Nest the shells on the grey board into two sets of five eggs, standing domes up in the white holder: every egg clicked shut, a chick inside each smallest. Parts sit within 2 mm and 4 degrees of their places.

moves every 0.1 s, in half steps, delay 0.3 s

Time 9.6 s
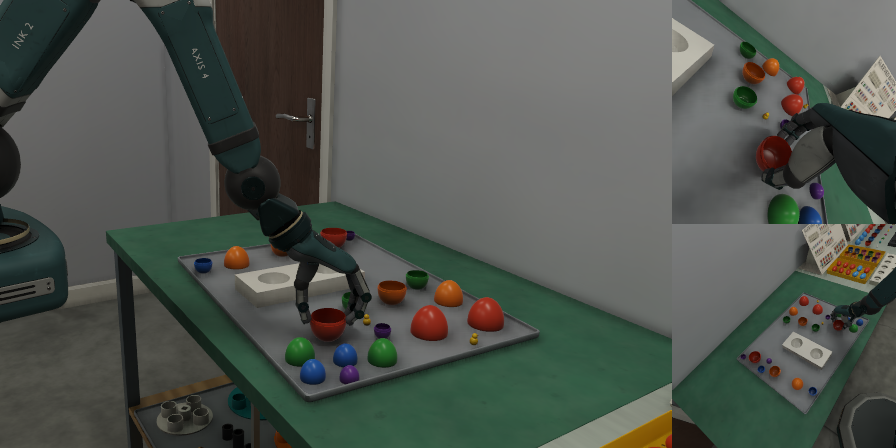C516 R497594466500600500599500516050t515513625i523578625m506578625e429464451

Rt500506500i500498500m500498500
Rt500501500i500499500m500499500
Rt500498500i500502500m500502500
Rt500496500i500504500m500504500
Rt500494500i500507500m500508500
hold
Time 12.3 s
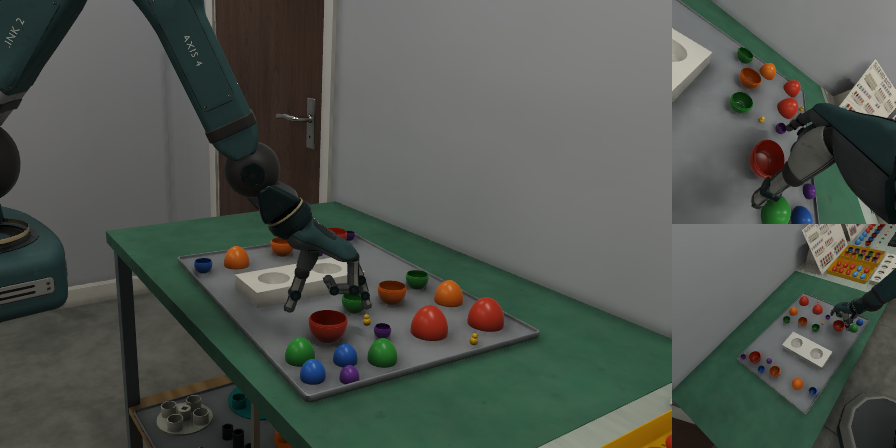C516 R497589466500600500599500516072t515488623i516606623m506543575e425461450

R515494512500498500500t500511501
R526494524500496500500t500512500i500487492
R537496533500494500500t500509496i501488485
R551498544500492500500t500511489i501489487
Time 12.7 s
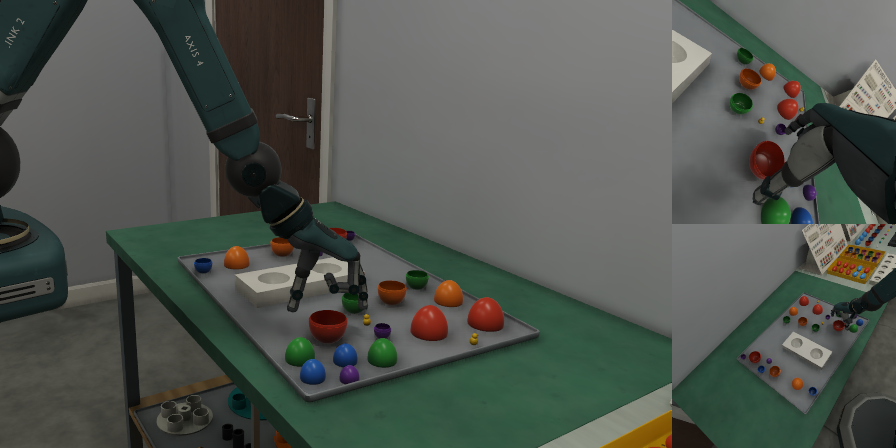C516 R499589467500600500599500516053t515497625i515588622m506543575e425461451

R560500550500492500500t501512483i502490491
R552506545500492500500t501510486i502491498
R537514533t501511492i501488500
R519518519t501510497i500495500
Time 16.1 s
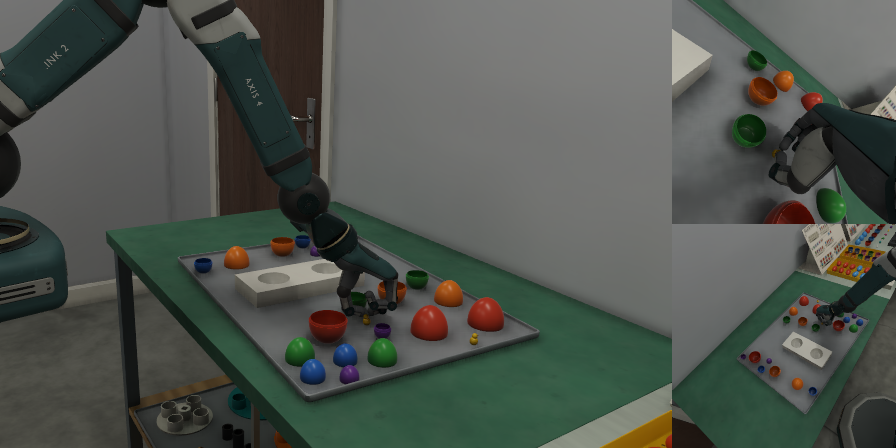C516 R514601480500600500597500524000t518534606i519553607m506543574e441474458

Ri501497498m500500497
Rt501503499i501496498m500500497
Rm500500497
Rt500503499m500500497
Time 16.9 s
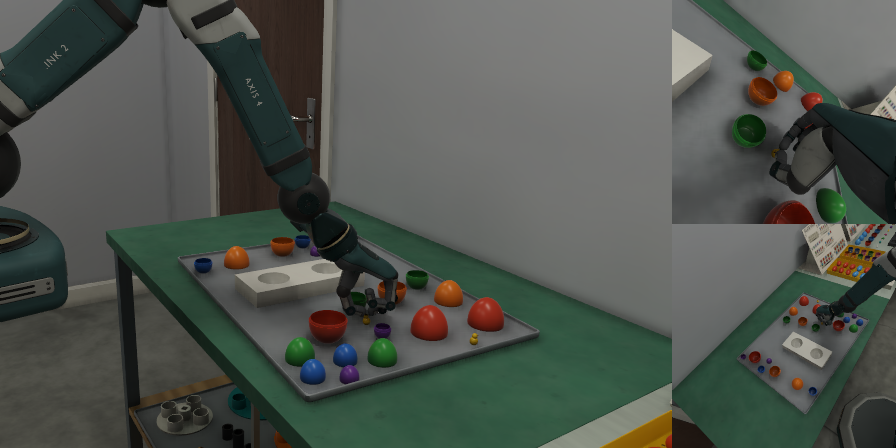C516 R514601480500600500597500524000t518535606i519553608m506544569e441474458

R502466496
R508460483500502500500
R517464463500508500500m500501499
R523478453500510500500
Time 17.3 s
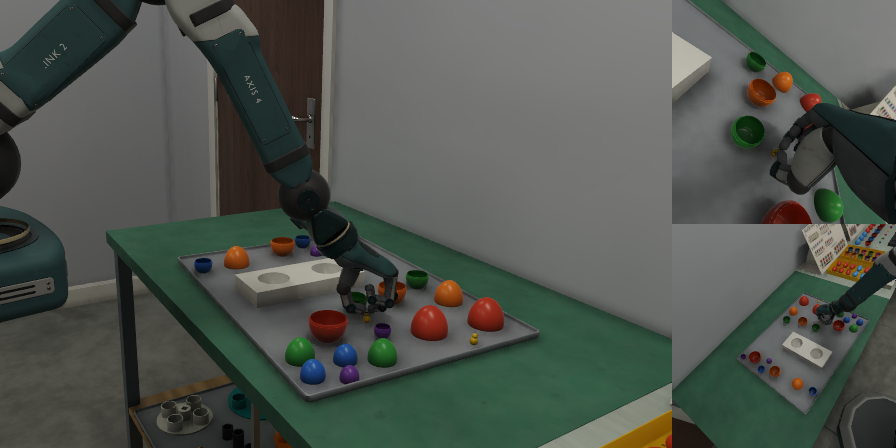C516 R514599479500600500597500523000t518534607i519553608m506544568e438472457

R523494453500510500500
R517508466500508500500
R511514479
R505512490
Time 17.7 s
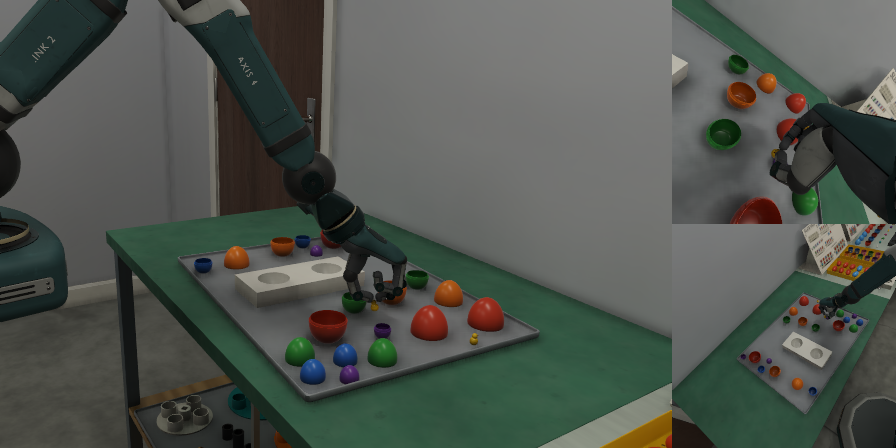C516 R517592472500600500598500518000t518534607i519553608m506545567e437470453

hold
hold
hold
R499508498
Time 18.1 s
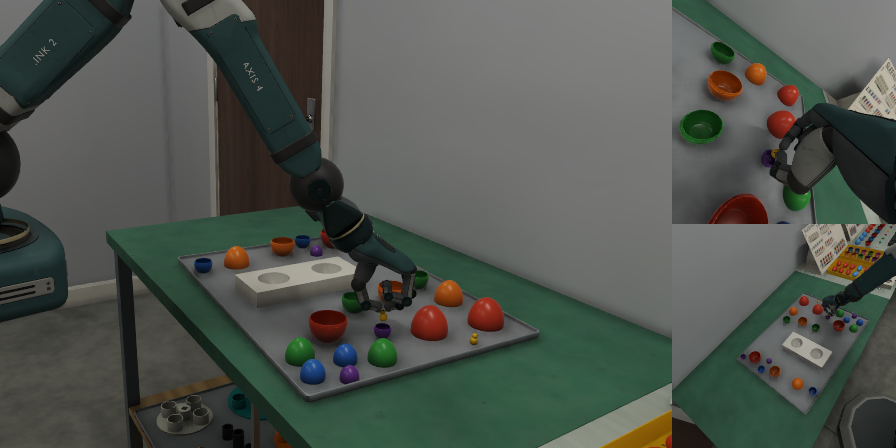C516 R519595469500600500599500515000t518534607i519553608m506545567e439472452

R499516498
R499522498
R499524498
R499520498
R500510500
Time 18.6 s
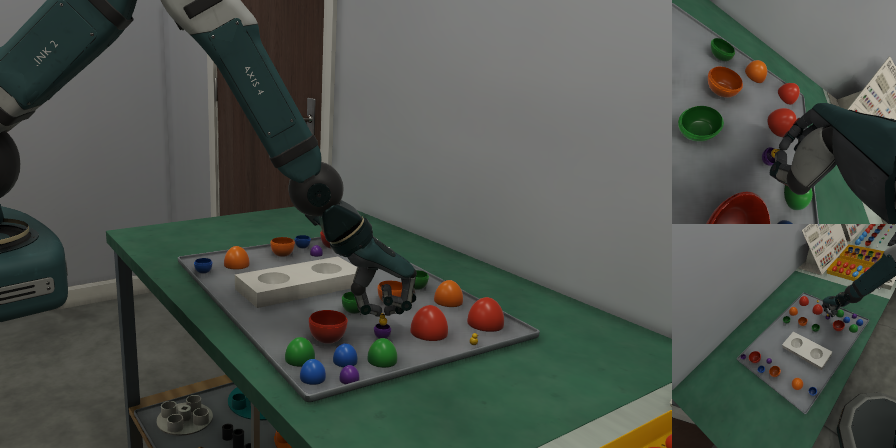C516 R519597468500600500599500515000t518534607i519553608m506545567e441473452

R500504500
hold
hold
hold
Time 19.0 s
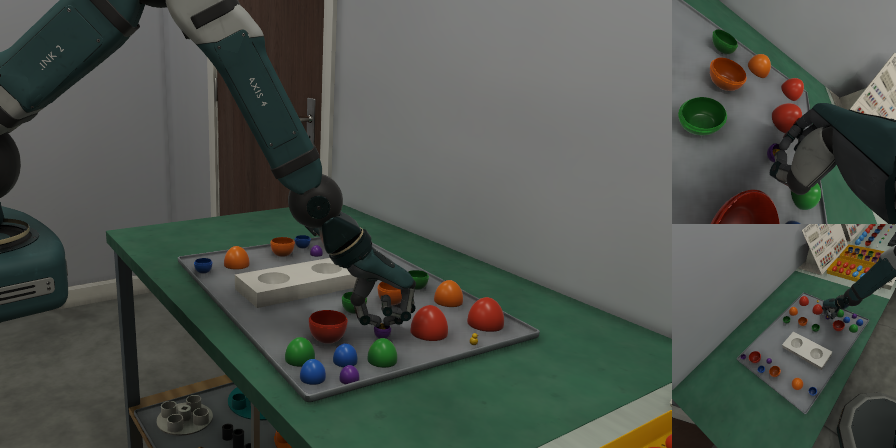C516 R519600468500600500599500515000t518534607i519553608m506545567e442475453

Rt500502499i500498499
Rt500499500i500499500
Rt500498500i500502500
Rt500495501i500505500
Rt500492500i499512500m500500502
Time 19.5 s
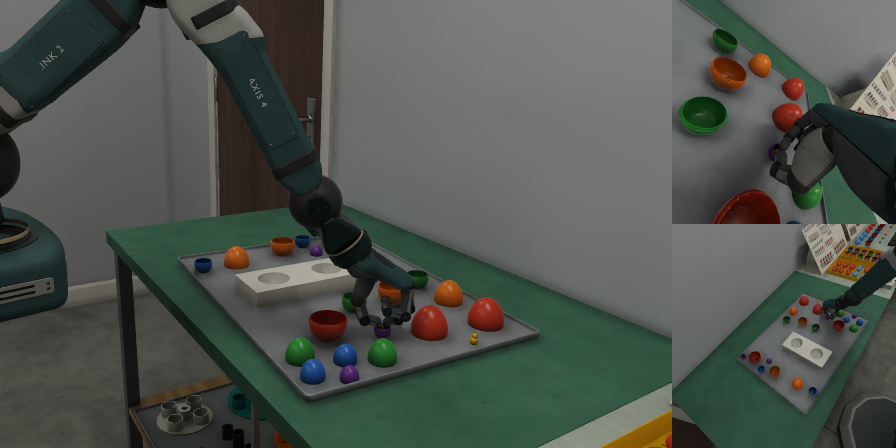C516 R519600468500600500599500515000t518534607i519552608m506545567e442475453

Rt500496500m500499505
Rt500499499i499507500
Rm500499505
R500492500t500501500i499501500
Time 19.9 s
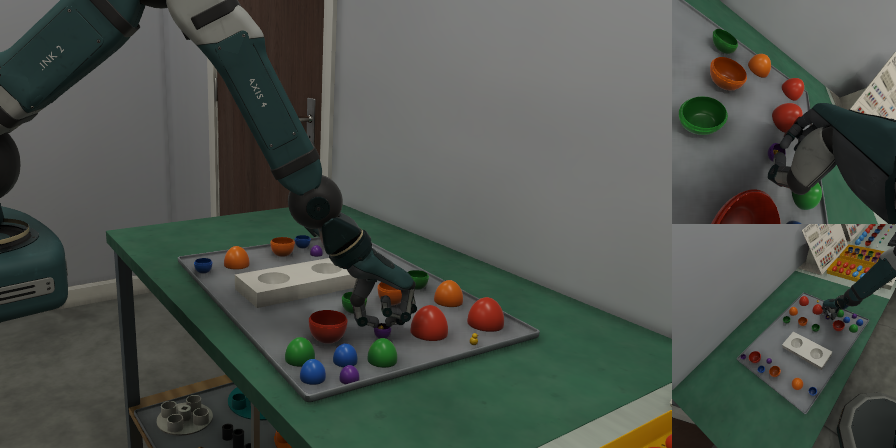C516 R519600468500600500599500515009t518528607i519560608m506544568e442475453

R500480500
R500464500
R500448500m500500501
R500448500
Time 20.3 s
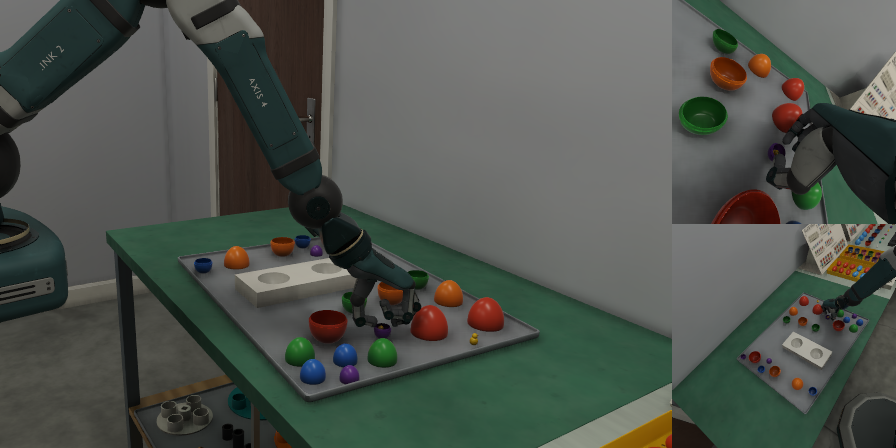C516 R519599468500600500599500515010t518529606i518565608m506543573e441474453

R500460500
R500476500
hold
hold
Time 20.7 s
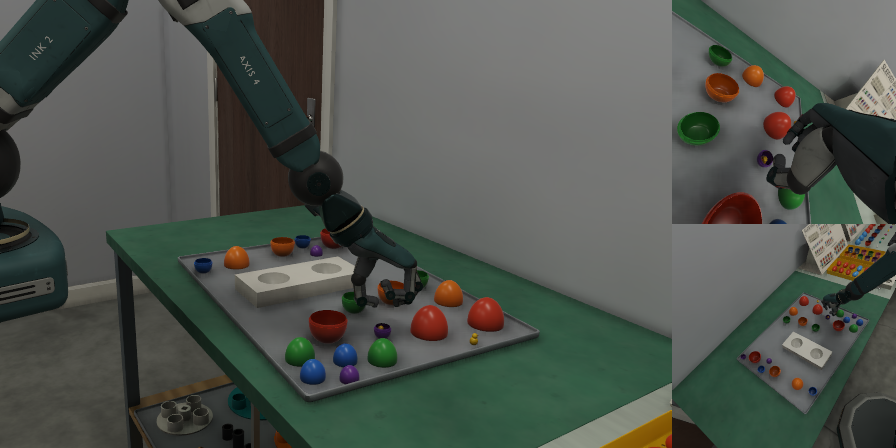C516 R519590468500600500599500515010t518529607i517565608m506543574e435469452

hold
hold
Rt500498504i500503505m499500504
Rt500487513i499516514m499505522
Rt501472517i500530516m498527543
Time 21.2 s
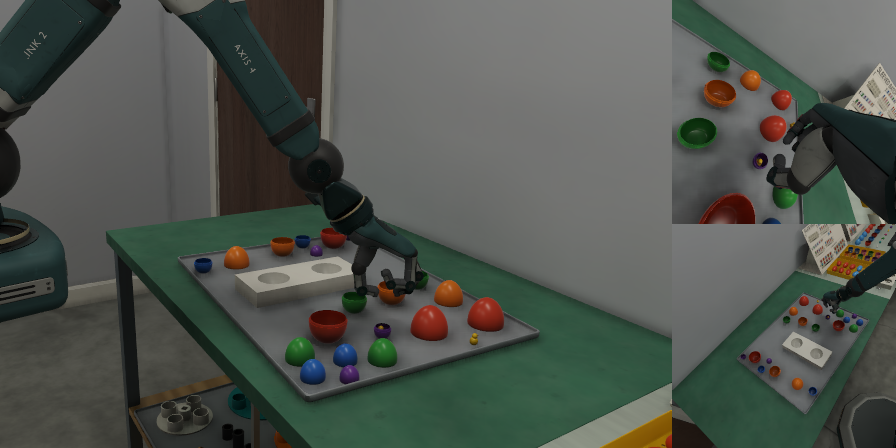C516 R519588468500600500599500515010t518529607i517565608m506543574e435468452

Rt500468513i506534510m500552545
Rt500474505i505521503m499552528
Rt497486499i506507500m502536509
Rt497492498i503503499m502519500
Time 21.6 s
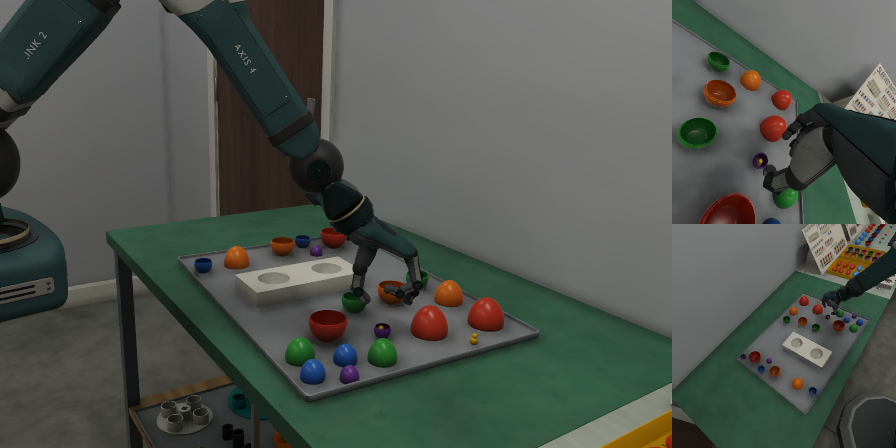C516 R519588468500600500599500515062t518504624i518595625m504566617e435468452

Ri502503499
Rt499504501i501498500m501498499
R496496493500502500500t500513502i500486501m500489500
R489492486502504499500t500514501i500486501m500489500
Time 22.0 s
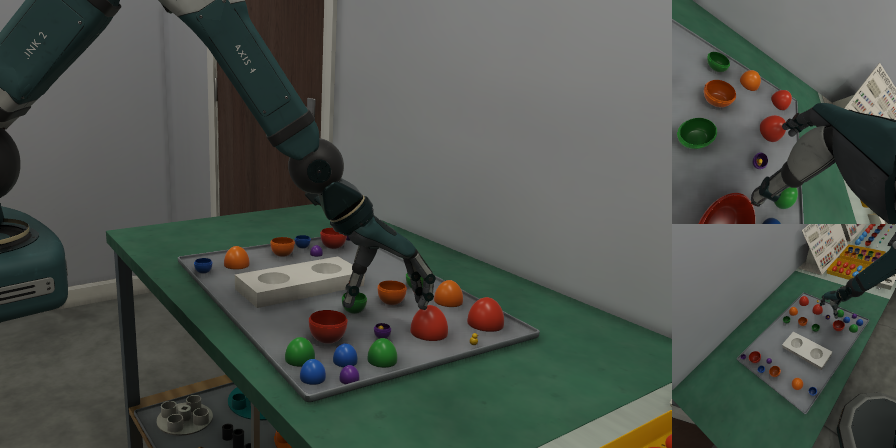C516 R519588468500600500599500515096t515488623i524605624m507605626e435468452

R477490474504510500500t500512500i500489500m500488500
R468492464506514499500t500509500i500490500m500489500
R461494453509520499500t500511500i500489500m500488500
R459496450511524498500t500512500i500489500m500488500
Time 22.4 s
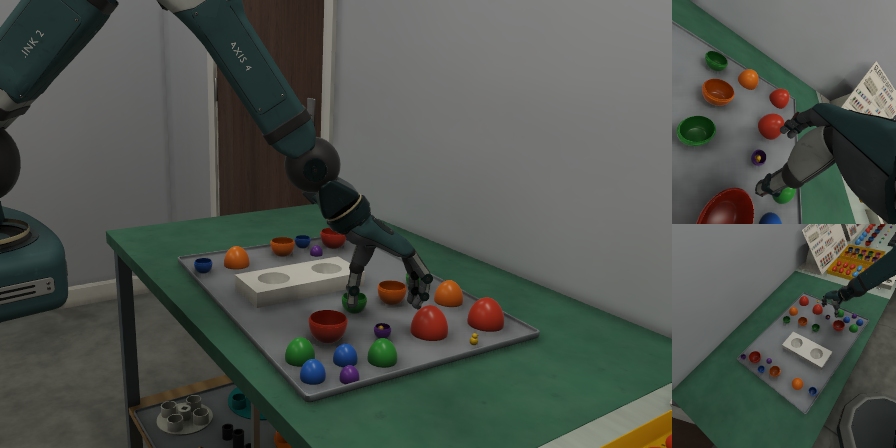C516 R517587466501600501599499512074t516502625i524590626m506593626e433466450

R458500451514528496500t500510500i500490500m500488500
R459500453513528494500t500508500i500495500m500495500
R461500453513528494500t500502500i500497500m500496500
R461500453513528494500t500503500
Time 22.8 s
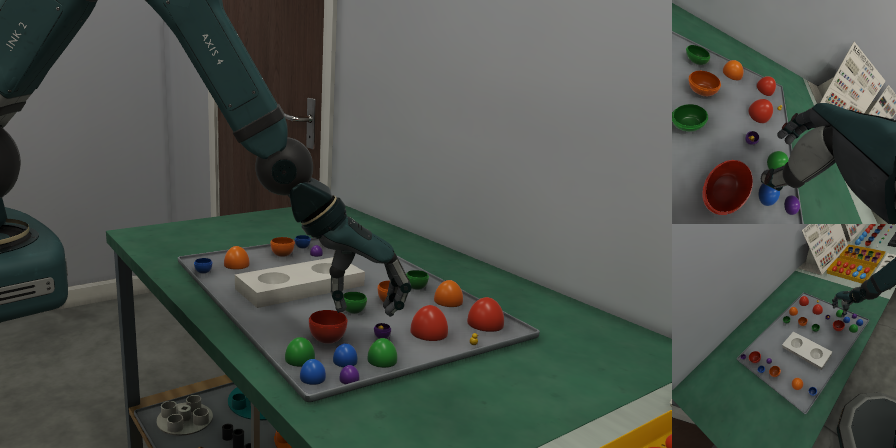C516 R507586455504599510600497492045t515516625i524576626m506576626e427462446

R459502450512528493500t500502499i500497499m500496499
R457504449512526493500i500499500m500499500
R458506451508522495500
R463506455505518497500m500501500
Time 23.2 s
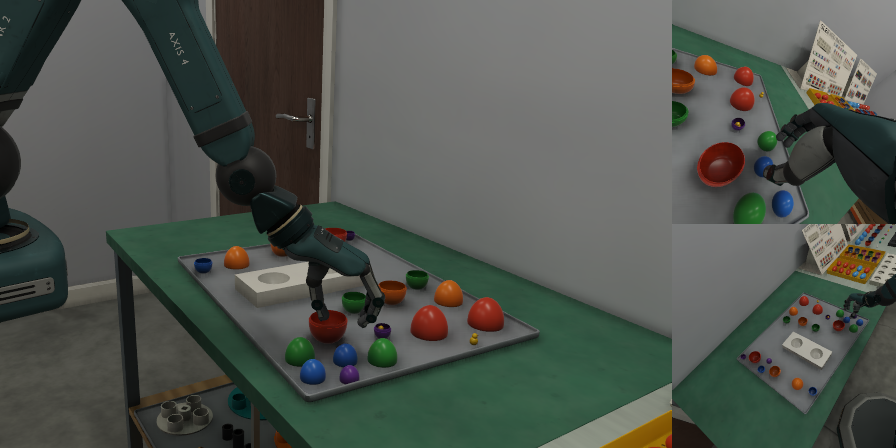C516 R500586446512598518596493472038t516520624i524573625m506573625e423460443

R472510466503512498500
R483512477502508499500
R493508488
hold
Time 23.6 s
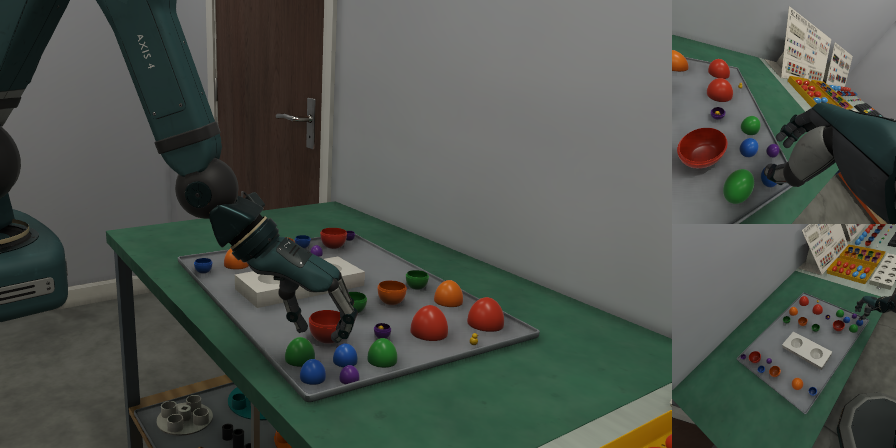C516 R493587439517597520592492462038t516520624i524574626m506574625e421459440

R499500498
hold
hold
R500508500
R500518500
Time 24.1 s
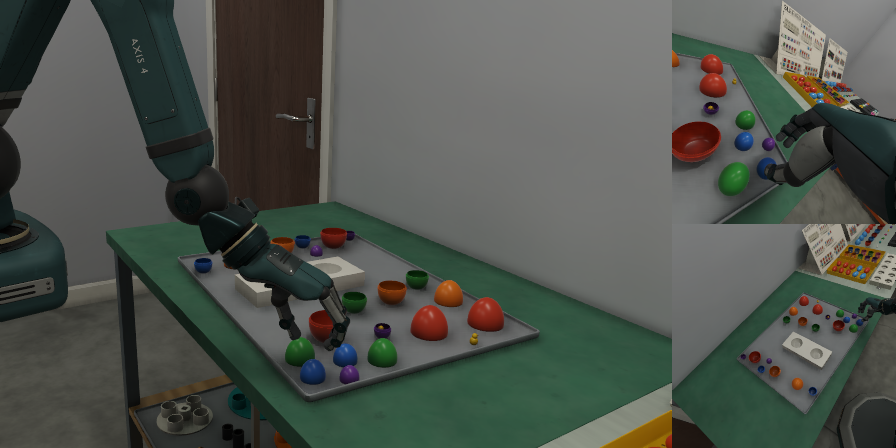C516 R492588437517597520591492460038t516520624i524574626m506574625e422459439

R500532500
R499542498
R499542498
R500536500
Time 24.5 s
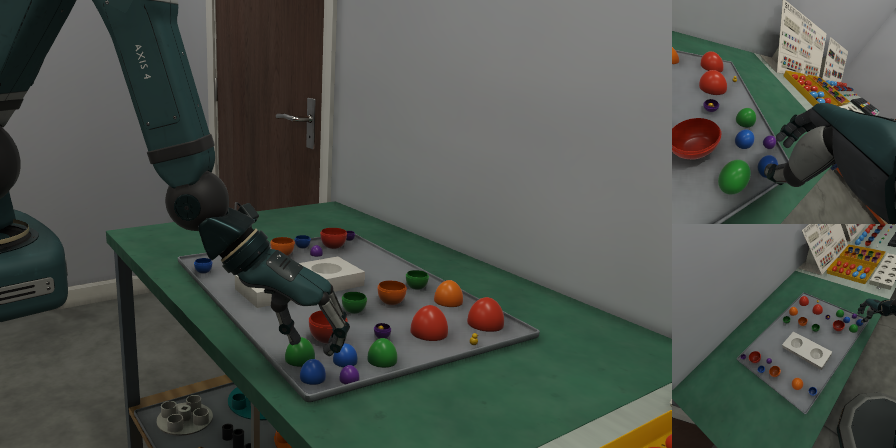C516 R492592437517597520591492460038t516520624i524574626m506574625e425461439

R500524500
R500514500
hold
hold
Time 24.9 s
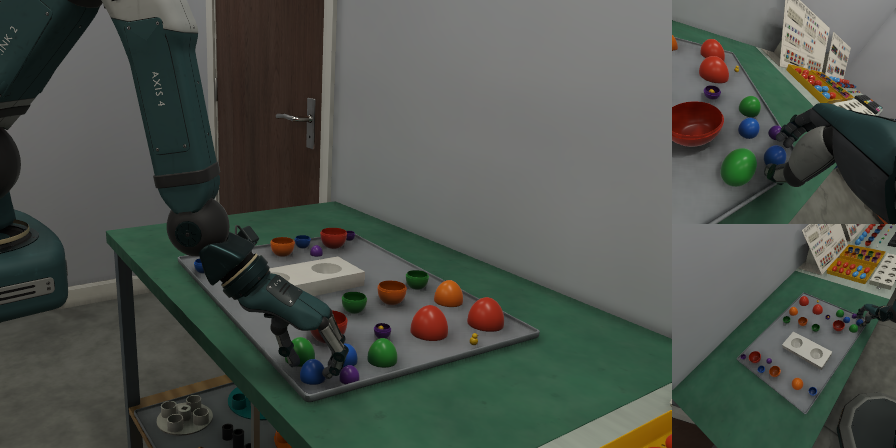C516 R492599437517597520591492460038t516520624i524574626m506574625e433466438

hold
Rt500504501i500494500m500495500
hold
Ri500494499m500495500
Rt499505500i500494500m500495500
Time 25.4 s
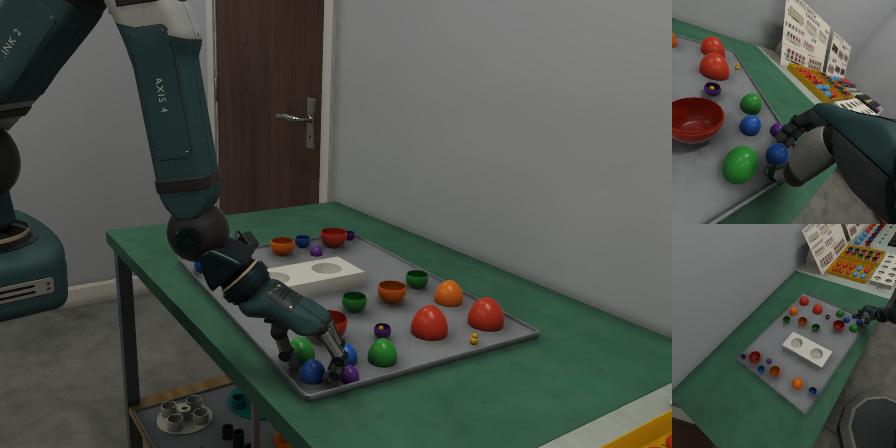C516 R492600437517597520591492460034t516522624i524571626m506571625e434467438

Rt499506500i500494500m500495500
Rt500502499i500500499m500499500
Rt501506498i499499499m500499499
Rt501508498m500498499
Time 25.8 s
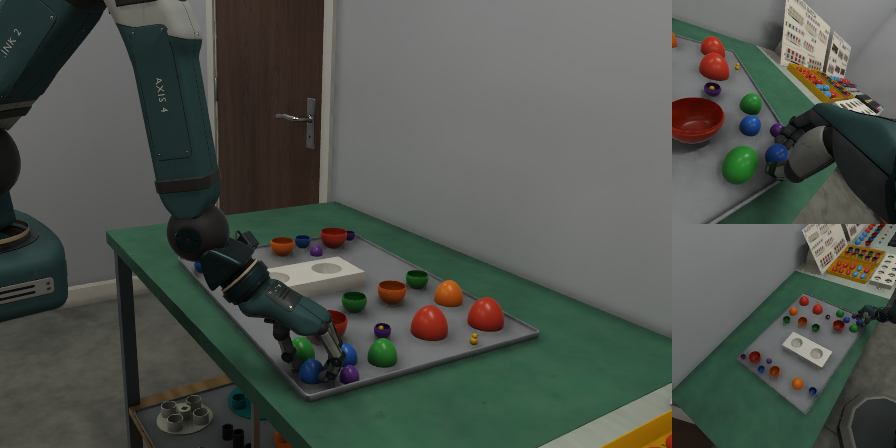C516 R492600437517597520591492460027t515524625i524566626m506567626e433467438

R500498500i500497500m500497499
R500490500i500496499m500496499
R503480501
R510466505500498500500
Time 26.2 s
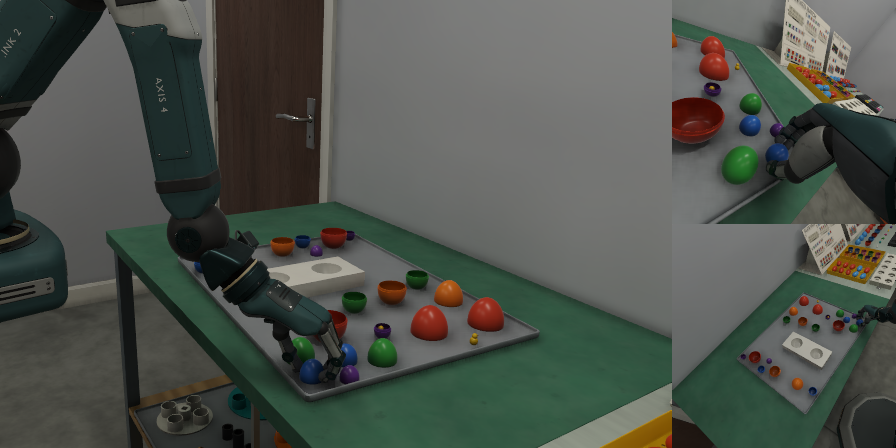C516 R492599437517597520591492460026t516526624i524567626m507568626e433467438

R526458515500494500500
R547460530500490500500
R566468541500488500500
R577480548500488500500
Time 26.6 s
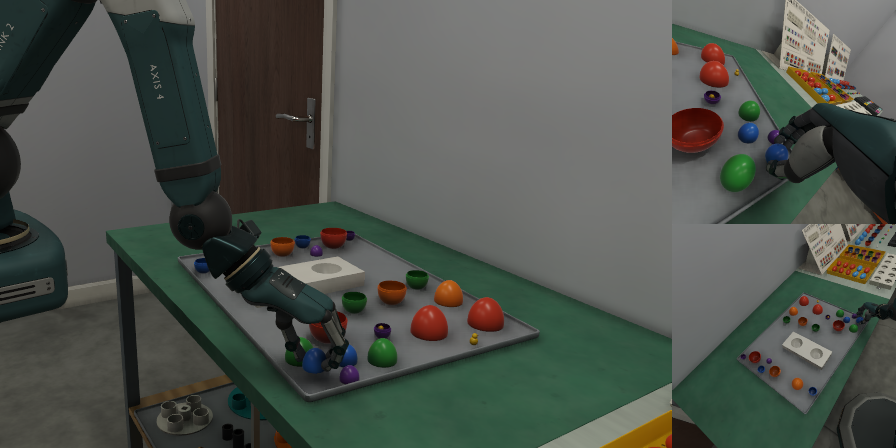C516 R495593439517597520592492462026t516526624i524566625m507567625e428463439

R584490551500488500500
R585498553500488500500
R583502554500488500500
R579508552502490499500
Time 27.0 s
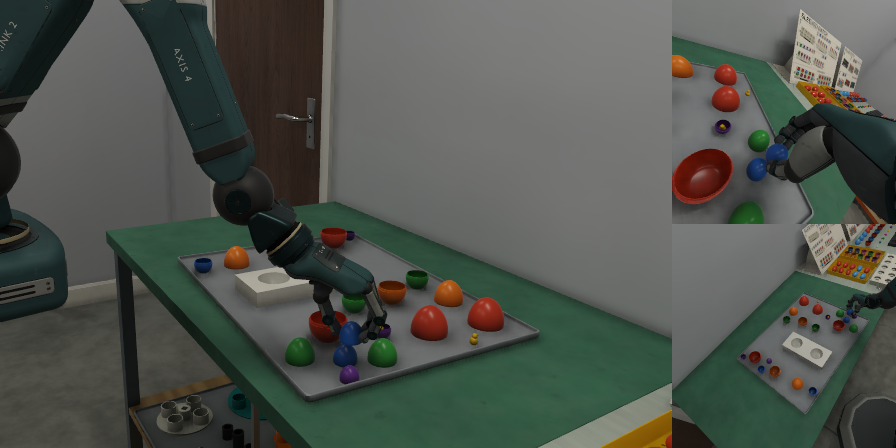C516 R510589448514597521595493470026t516526624i524566625m507567625e430464443

R568516545501492497500
R548528531501494497500
R525534517
R509530506
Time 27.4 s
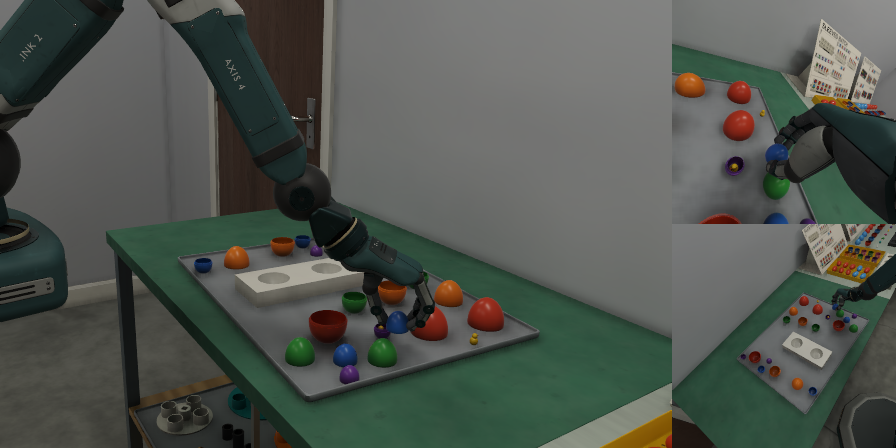C516 R526591458512597522597493477026t516526624i524566625m507567625e439471447

R502520503500500500500
R500510500
hold
hold
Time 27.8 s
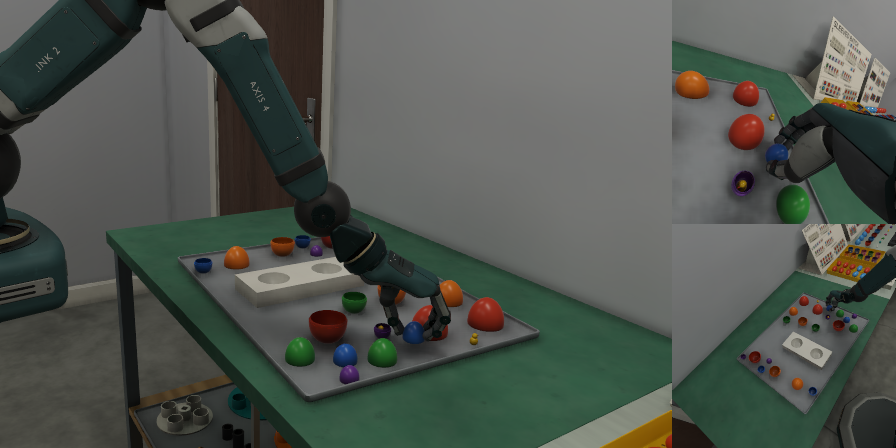C516 R529597461513597523597492478026t516526624i524566625m507567625e444476448

hold
R500508500
R501514502
R501514502
R501508502
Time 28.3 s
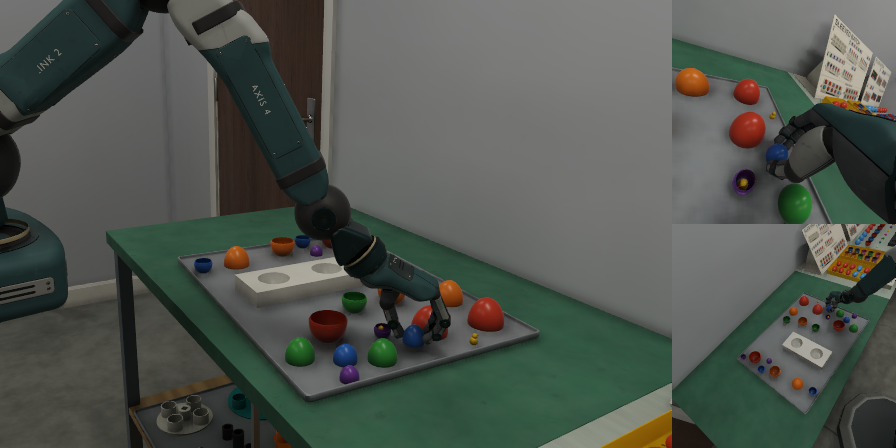C516 R529597461513597523597492478026t516526624i524566625m507567625e445477448

R500504500
hold
hold
hold
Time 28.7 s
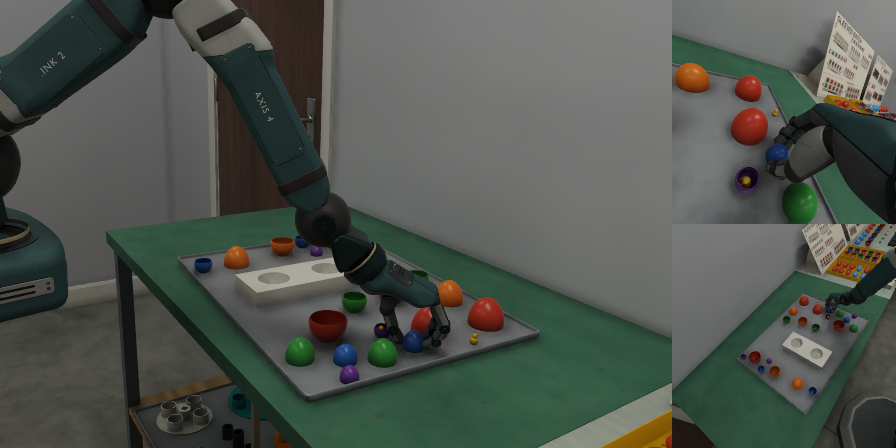C516 R529600461513597523597492478026t516526624i524566625m507567625e446478448

Rt500503499i500499499m500498499
Rt500501500i500499500m500499500
Rt500498500i500502500m500502500
Rt500496500i500504500m500505500
Rt500494500i500507500m500507500
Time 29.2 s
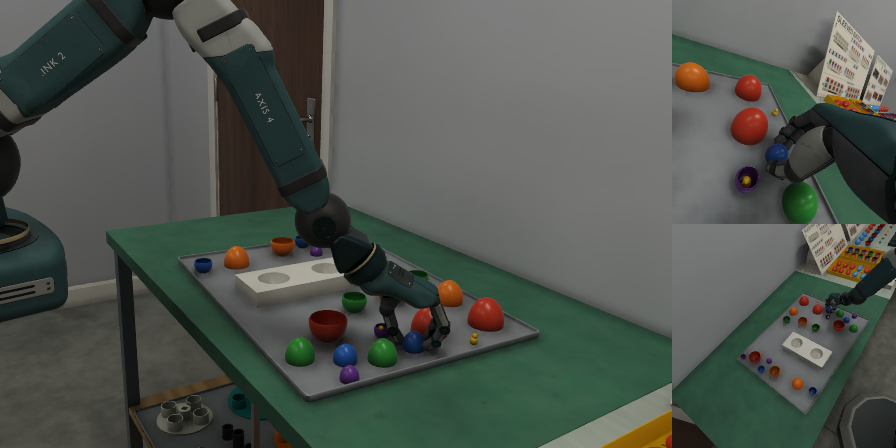C516 R529600461513597523597492478027t515525624i524566625m507567625e446478448

Rt500496500m500505500
Rm500502500
hold
R500494500
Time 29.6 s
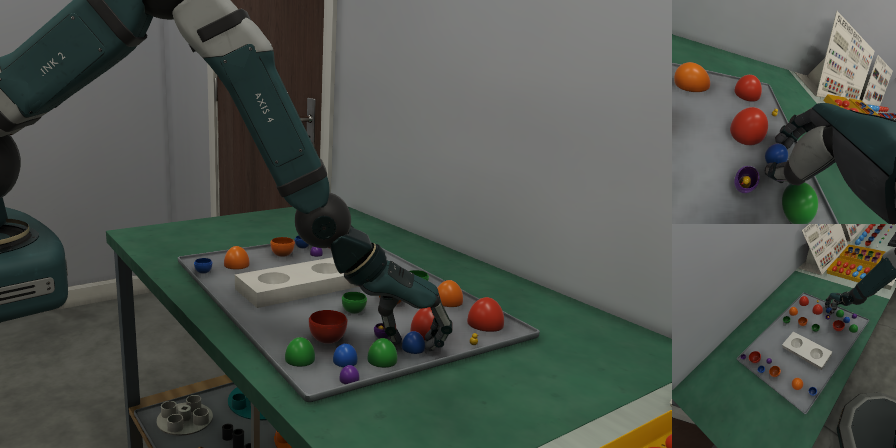C516 R529600461512597523597492478039t515520624i524573625m507574625e446478448

R500484500
R496468498
R490454492
R477450479497500502500
R460454462492498505500
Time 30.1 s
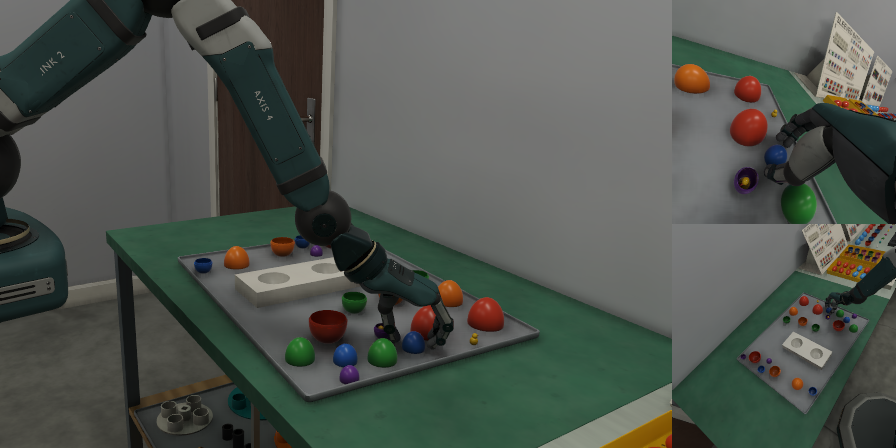C516 R529597461512597523597492478039t515520624i524573625m507574625e444476448

R448466450486492508500
R444480448480488510500
R444492448479484511500
R446498447479484511500
